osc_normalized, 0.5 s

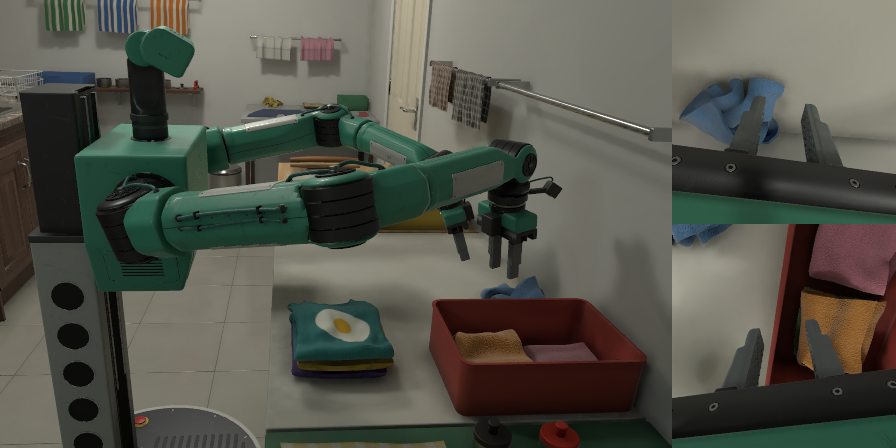R 745 -259 180, 10 3 -99, 32 -95 0, 40. L 751 -15 106, 34 -6 -94, 15 99 -1, 34. Base. Camera 315 -1192 610, 11 93 -34, 99 -10 3

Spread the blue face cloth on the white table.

[0.222, 0.410, -0.190, 0.016, -0.029, 0.405, 0.42, -0.002, 0.002, 0.001, 0.000, 0.000, 0.000, 0.38, 0.000, 0.000, 0.000]
